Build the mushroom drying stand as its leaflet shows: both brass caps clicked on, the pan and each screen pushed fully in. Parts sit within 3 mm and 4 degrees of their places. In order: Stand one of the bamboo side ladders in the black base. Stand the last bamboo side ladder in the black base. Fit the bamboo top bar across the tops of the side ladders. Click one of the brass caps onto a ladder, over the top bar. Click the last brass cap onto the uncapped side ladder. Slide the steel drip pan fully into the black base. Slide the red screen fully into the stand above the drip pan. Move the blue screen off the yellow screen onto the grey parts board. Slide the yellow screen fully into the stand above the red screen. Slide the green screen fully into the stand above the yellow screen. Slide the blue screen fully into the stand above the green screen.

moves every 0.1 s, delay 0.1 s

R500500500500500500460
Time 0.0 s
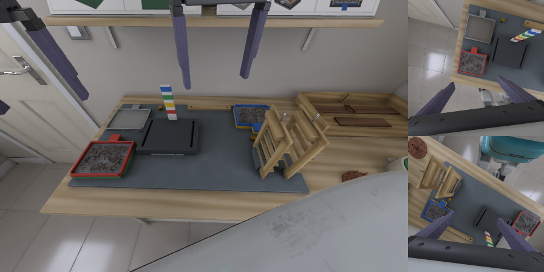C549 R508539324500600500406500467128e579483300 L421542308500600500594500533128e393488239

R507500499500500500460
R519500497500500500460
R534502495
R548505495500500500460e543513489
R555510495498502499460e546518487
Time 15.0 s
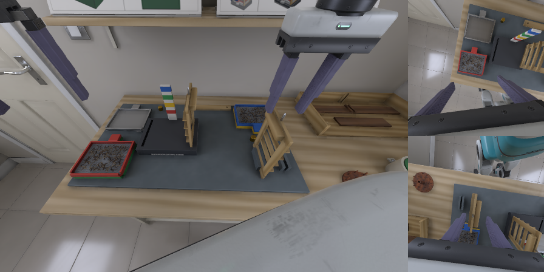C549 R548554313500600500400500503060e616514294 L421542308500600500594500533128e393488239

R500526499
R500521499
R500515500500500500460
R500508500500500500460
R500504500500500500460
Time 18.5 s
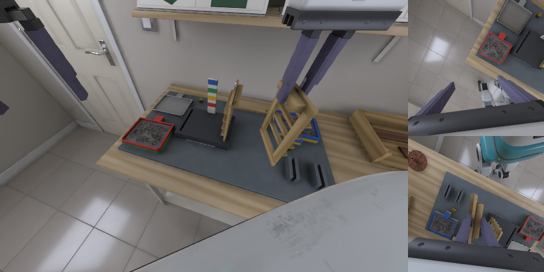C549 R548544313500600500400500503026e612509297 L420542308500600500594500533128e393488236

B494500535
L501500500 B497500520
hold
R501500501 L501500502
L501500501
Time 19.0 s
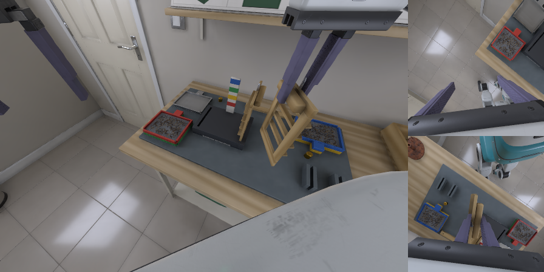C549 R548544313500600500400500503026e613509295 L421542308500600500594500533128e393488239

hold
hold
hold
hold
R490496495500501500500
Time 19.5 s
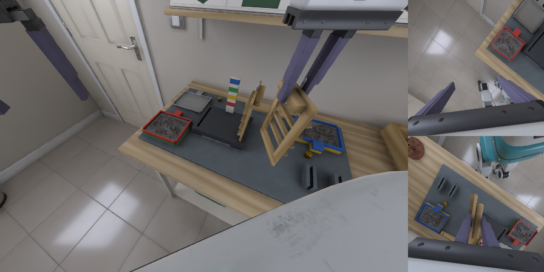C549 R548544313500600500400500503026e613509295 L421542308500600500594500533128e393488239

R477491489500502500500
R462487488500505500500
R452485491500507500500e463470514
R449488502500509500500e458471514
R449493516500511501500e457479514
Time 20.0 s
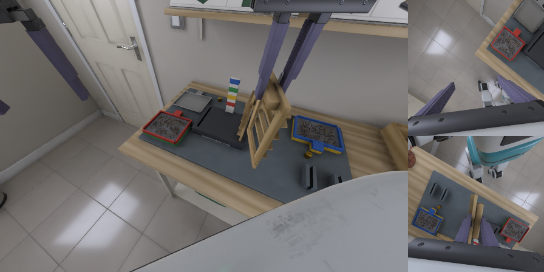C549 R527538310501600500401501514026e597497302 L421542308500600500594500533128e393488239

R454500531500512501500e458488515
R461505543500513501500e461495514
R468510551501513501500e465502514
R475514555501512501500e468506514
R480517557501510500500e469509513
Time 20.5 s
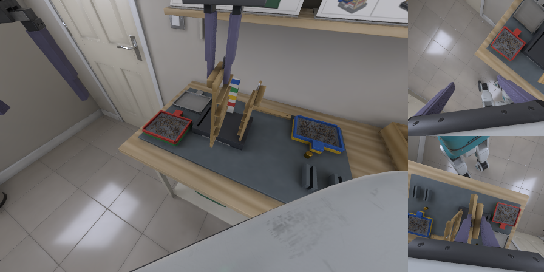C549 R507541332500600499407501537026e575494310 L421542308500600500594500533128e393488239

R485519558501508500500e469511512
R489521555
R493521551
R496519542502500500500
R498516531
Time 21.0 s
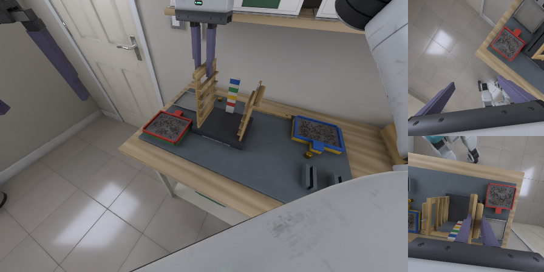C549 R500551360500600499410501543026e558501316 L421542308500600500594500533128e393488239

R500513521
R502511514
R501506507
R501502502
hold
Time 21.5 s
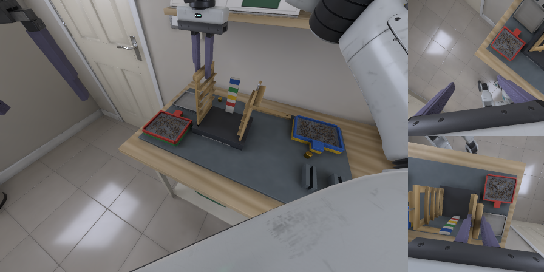C549 R500556366500600500410500543026e554505317 L421542308500600500594500533128e393488239

hold
hold
R500501500
R499503501500501501500
R499505501500501502500
R500506500
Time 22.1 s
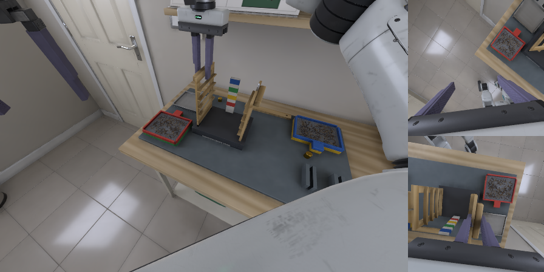C549 R500557367499600500410499544026e556505317 L421542308500600500594500533128e393488239

R500506500
R500506500
R500509501
R500501501
hold
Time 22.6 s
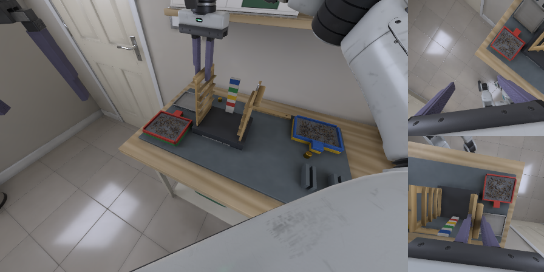C549 R500558367499600501410498544026e556506318 L421542308500600500594500533128e393488239

hold
hold
hold
hold
R500497500
R500494500
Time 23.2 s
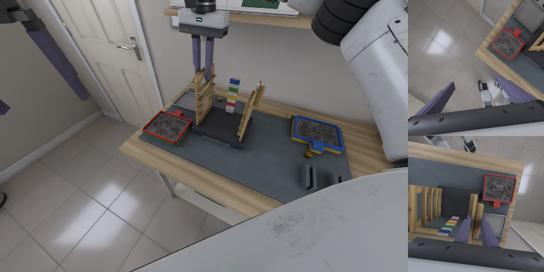C549 R500558367499600500410499544026e556506317 L421542308500600500594500533128e393488239

R500494500
hold
hold
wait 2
R500501500
R500503499
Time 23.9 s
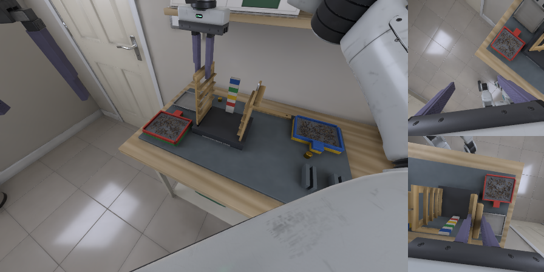C549 R500556367499600500410499544026e556505317 L421542308500600500594500533128e393488239

R499505499
R499506500
R500506500
R500507500
R501509501
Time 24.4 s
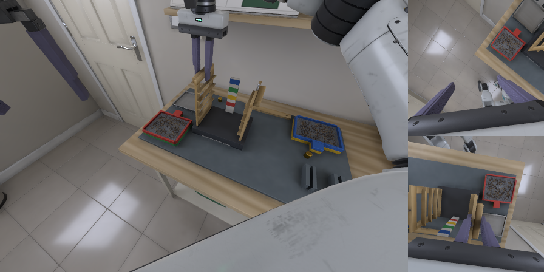C549 R500558366498600501410498544026e556506318 L421542308500600500594500533128e393488239

R500501501500500500500
hold
hold
hold
hold
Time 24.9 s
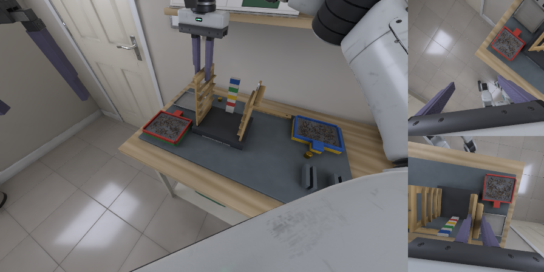C549 R500558366498600501410498544026e556506318 L421542308500600500594500533128e393488239

hold
R500500500
R500497500
R500494500
hold
R500498500
hold
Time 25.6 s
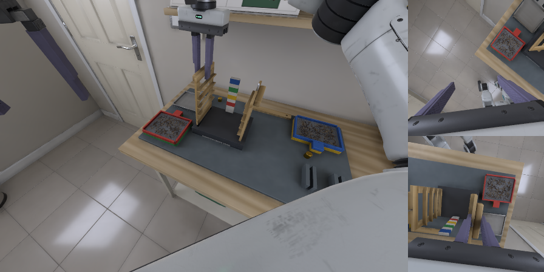C549 R500556366498600501410498544026e556505317 L421542308500600500594500533128e393488239

hold
R500500501
R501502502499499500500
R501504502
R501505501
R500506500
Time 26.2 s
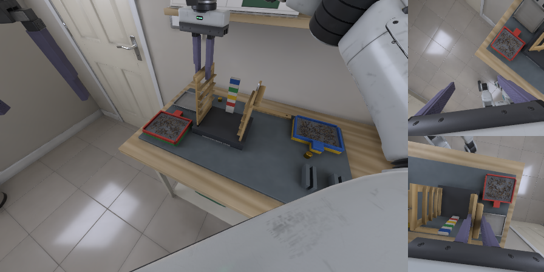C549 R500558367498600500410499543026e556506317 L421542308500600500594500533128e393488239

R500506500
R501509501
R501511502
R500501501
hold
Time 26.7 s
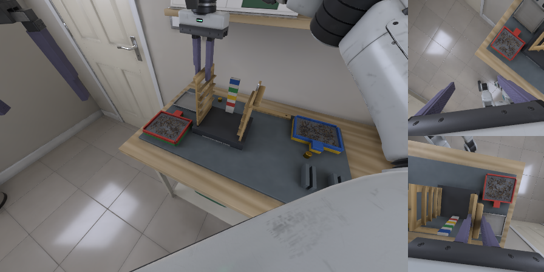C549 R500558367499600501410499543026e556506318 L421542308500600500594500533128e393488239

hold
R501501500
R501501500500500500500
hold
R500499501
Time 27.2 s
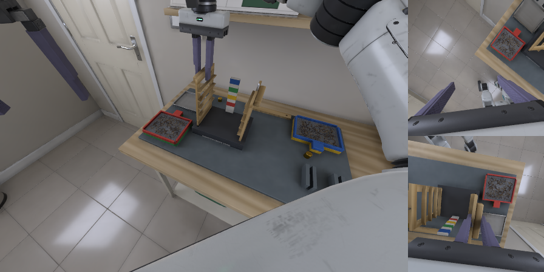C549 R500558367498600500410498543026e556506318 L421542308500600500594500533128e393488239

R500496501
R500495500
R500496499
hold
hold
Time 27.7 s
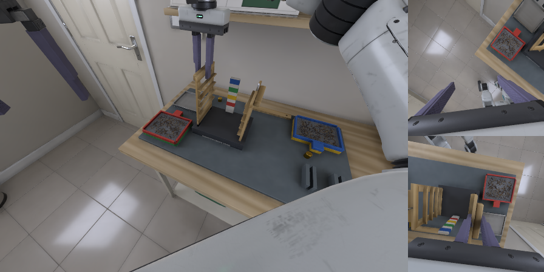C549 R500556367499600500410499543026e555505317 L421542308500600500594500533128e393488239

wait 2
R499501498
R498503496500501500500
R498504497
R499504499
R500505499
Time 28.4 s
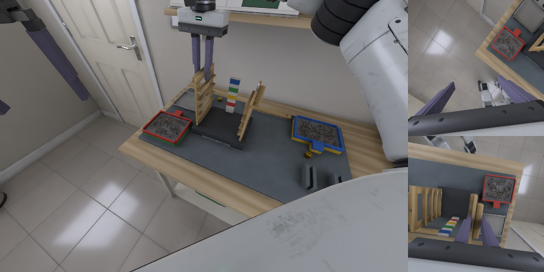C549 R500558366499600500410499544026e556506318 L421542308500600500594500533128e393488239

R500505500
R500508500
R500500501500500500500
hold
hold
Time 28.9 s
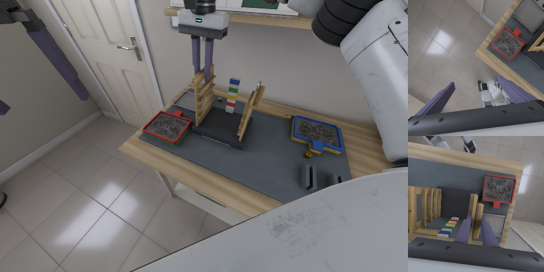C549 R500558366498600501410498544026e557506317 L421542308500600500594500533128e393488239

hold
hold
hold
R500497500499500500500
R500494499
R500495499
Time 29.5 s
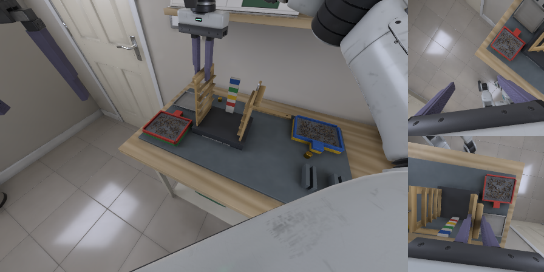C549 R500557366498600500410499544026e556506317 L421542308500600500594500533128e393488239

R500498500
hold
hold
hold
R502501500
R503503501
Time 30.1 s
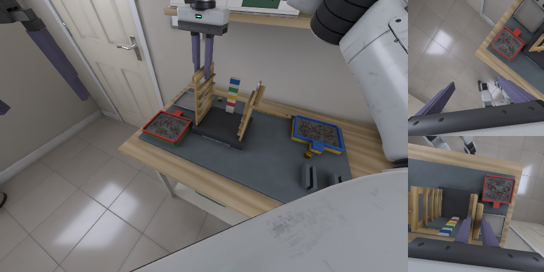C549 R500556366498600500410499544026e556505317 L421542308500600500594500533128e393488239

R503504501
R501505500501499500500
R500505500
R500505500500500500500
R500505501
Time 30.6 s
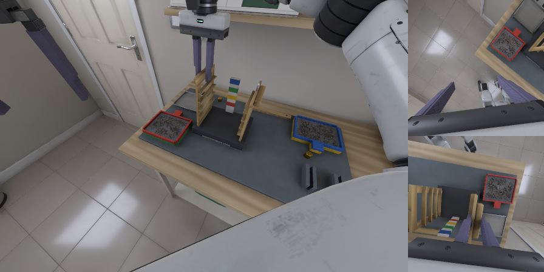C549 R500559366498600501410498543026e558507318 L421542308500600500594500533128e393488239

R501505500
R501505500
R501505500
R500505500
R500505500
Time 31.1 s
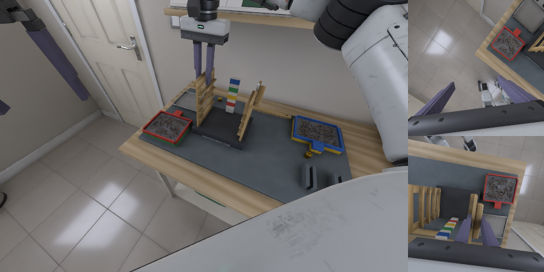C549 R501562366498600500410498543026e559508318 L421542308500600500594500533128e393488239

R500505500
R501504500
R501504500
R501504500
hold
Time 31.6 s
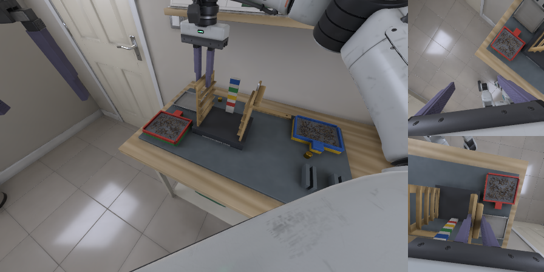C549 R501564366498600501410498543026e560509319 L421542308500600500594500533128e393488239

hold
R500501500500500499510
R500501500500500499503
R501501501500500500534
hold
R500500500
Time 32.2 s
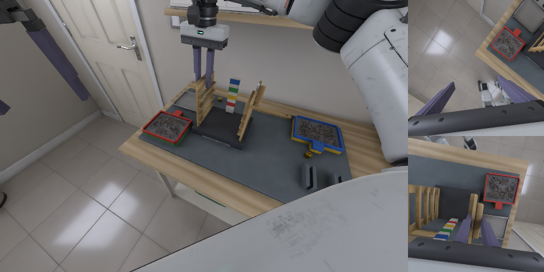C549 R501565366498600501410498543036e560509319 L421542308500600500594500533128e393488239

hold
hold
hold
hold
hold
R500494498
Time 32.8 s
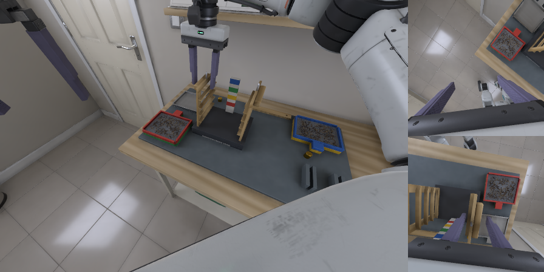C549 R501565366498600501410498543060e560509319 L421542308500600500594500533128e393488239

R501488496
R503486492
R504486489
R505487487
R506490485
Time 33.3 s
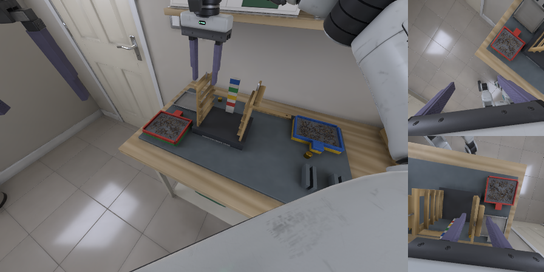C549 R502558361498600501410498543060e563505317 L421542308500600500594500533128e393488239

R507491482
R509491479
R515491468
R521492457e536492489
R527497450e542495486
